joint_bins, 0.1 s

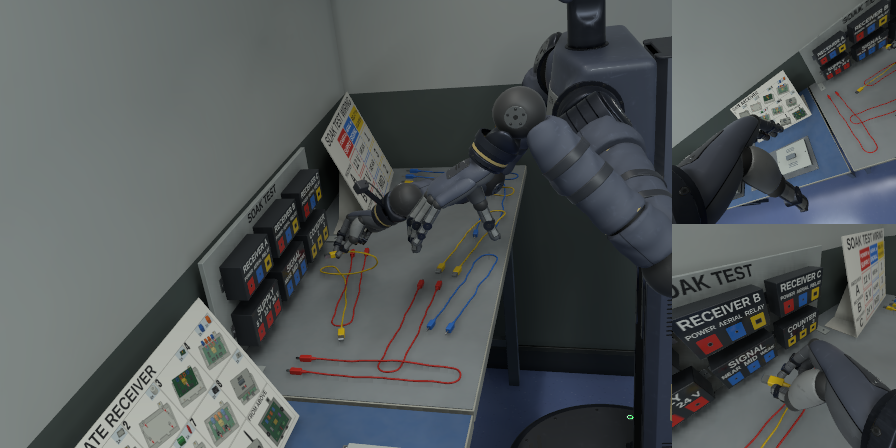R joints 33 6 -54 92 -23 -92 128, 605 -30 122, 62 28 -74, 41 -91 0, 2, tips 19 34 125, 17 58 126, 7 45 62, -10 43 56, -22 42 51. L joints -34 66 81 128 89 -101 15, 316 462 393, 0 0 -100, -100 0 0, 96, tips 15 12 123, 21 -106 124, 4 -106 125, -13 -107 122, -28 -104 102. Torso joints 758. Base. Camera 274 1544 953, 18 -88 -43, -98 -13 -15

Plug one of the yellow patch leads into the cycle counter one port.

128 127 131 125 124 121 134 0 127 125 129 127 132 130 128 128 128 128 128 128 128 128 128 128 128 128 128 128 128 128 255 128 128 128 128 128 128 128 128 128 128 128 128 128 128 128 128 128 128 128
